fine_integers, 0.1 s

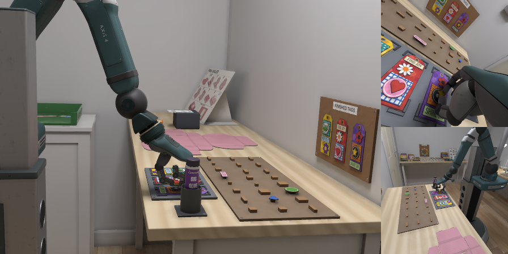R -43 -443 12, 0 0 -100, -26 -97 0, 4, tips 18 33 106, 19 59 108, 6 44 66. Base. Camera -1053 -300 343, 97 -17 -17, -16 -99 4
-4255,-44278,1199,31139,-4139,37,371,1800,3304,10634,1862,5907,10781,641,4443,6583,0,0,0

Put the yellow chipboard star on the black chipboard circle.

-4283,-44184,490,31131,-4192,-14,8,1789,3489,10515,1826,5647,10700,644,4445,6572,4,0,1
